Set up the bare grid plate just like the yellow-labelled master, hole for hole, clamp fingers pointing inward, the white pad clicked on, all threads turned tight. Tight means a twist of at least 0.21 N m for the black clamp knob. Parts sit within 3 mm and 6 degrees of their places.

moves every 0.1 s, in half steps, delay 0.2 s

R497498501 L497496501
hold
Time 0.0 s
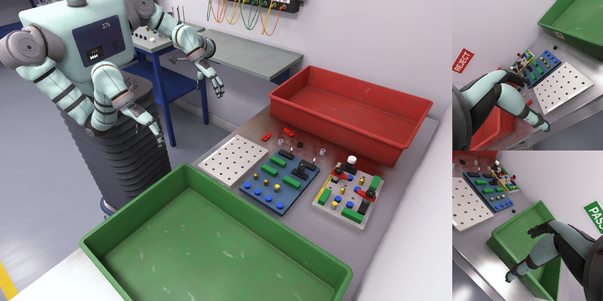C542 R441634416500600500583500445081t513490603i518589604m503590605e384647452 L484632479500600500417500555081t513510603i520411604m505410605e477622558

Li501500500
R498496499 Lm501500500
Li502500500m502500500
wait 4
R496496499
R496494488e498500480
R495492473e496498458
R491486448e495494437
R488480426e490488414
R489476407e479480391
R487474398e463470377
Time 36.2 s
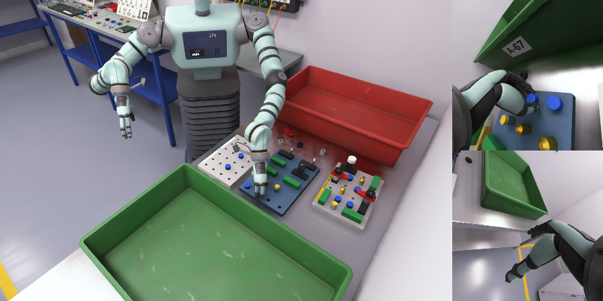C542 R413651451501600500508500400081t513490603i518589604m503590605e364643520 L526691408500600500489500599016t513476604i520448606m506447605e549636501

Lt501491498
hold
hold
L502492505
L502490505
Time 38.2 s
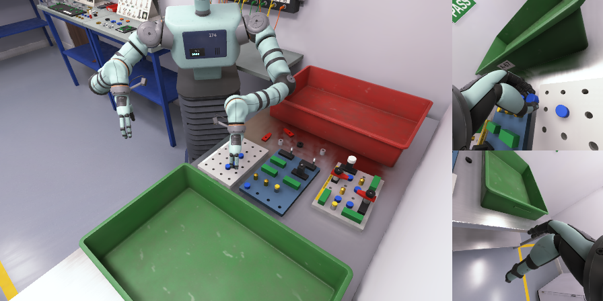C542 R413651451501600500508500400081t513490603i518589604m503590605e364643520 L504680434500600499500501600014t512475604i520449605m505447605e560643507

L462518548502506501500
L477518528502504501500
L491516514
L497508508
L499502504
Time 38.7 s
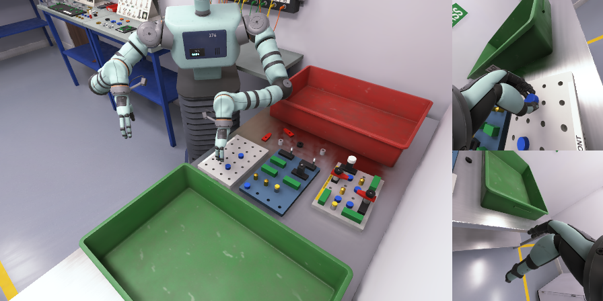C542 R413651451501600500508500400081t513490603i518589604m503590605e364643520 L493685446500600500506500600014t512475604i520449605m505447605e558648510

hold
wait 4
L504496501t503487496
hold
hold
hold
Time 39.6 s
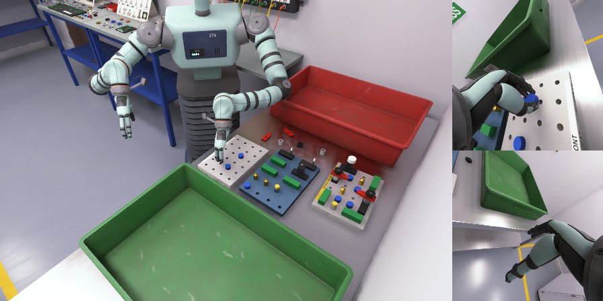C542 R413651451501600500508500400081t513490603i518589604m503590605e364643520 L493686446500600500506500600014t512475604i520449605m505447605e557649511

L499498502
L499502502
L499506502
L499508502
L501508503
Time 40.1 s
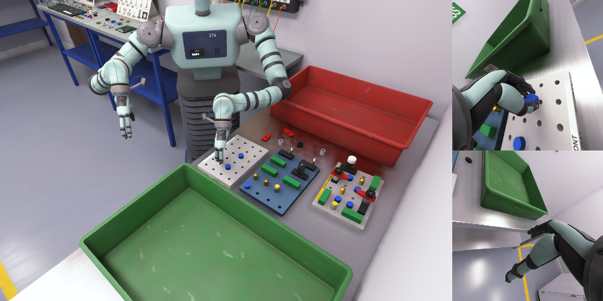C542 R413651451501600500508500400081t513490603i518589604m503590605e364643520 L493686446500600500506500600014t513475604i520449606m505447605e557649511

L501508503
L501508503
L501508503
L501508503
L501506503
